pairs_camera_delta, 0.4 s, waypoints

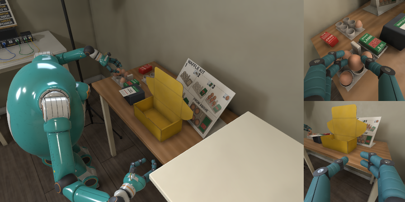R -17 270 952, 47 -45 76, 88 21 -42, 28, tips 0 -23 145, 12 22 147, -12 22 147. L -244 -231 1585, 78 47 40, -15 77 -62, 33, tips 0 24 146, 12 -31 147, -12 -21 147. Base. Camera 916, 0 -78 -62

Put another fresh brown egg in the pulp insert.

R: position x=+0 y=+0 z=+0 grip=+1 thumb thumb_x=+0 thumb_y=+0 thumb_z=+0 index index_x=+0 index_y=+0 index_z=+0 middle middle_x=+0 middle_y=+0 middle_z=+0 | L: position x=+0 y=+28 z=+23 rotation rx=+0.0 ry=-0.1 rz=+0.0 grip=-15 thumb thumb_x=+0 thumb_y=-8 thumb_z=-2 index index_x=+0 index_y=+0 index_z=+0 middle middle_x=+0 middle_y=+12 middle_z=-3
